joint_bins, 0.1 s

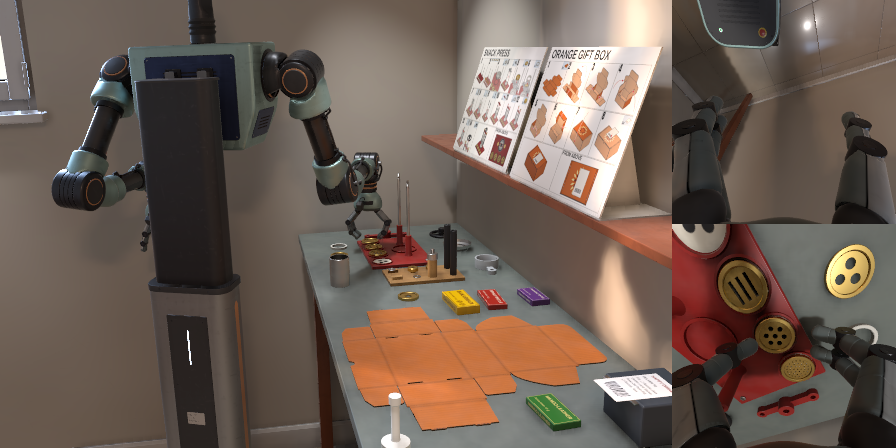R joints 16 9 81 9 -96 -86, 503 -303 53, 0 0 -100, 9 100 0, 55, tips 0 -36 136, 12 36 137, -12 36 137. L joints -44 6 137 4 -85 -85, 219 249 81, 14 0 -99, 0 100 0, 126, tips 0 75 145, 12 -74 147, -12 -74 147. Torso joints 889. Base. Camera -1563 -746 645, 94 25 -25, 25 -97 -4

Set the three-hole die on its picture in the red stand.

120 119 139 119 126 124 106 128 130 128 128 127 127 128 126 128 128 128 128 128 128 128 255 128 128 128 128 128 128 128 128 128 128 128 128 128
